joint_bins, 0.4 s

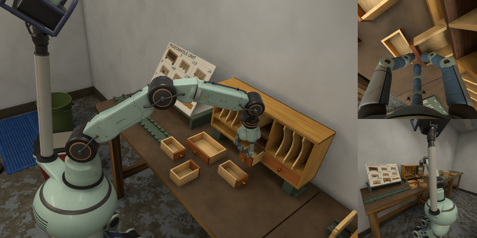R joints 45 41 55 11 72 22, 469 -449 147, 11 -2 -99, 35 -93 6, 17, tips 0 -16 147, 14 8 146, -15 9 146. Torso joints 230. Base. Camera -446 -824 943, 63 53 -57, 67 -74 6

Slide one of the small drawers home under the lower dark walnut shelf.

144 84 229 209 35 52 19 128 130 129 127 127 128 130 127 128 128 128 128 128
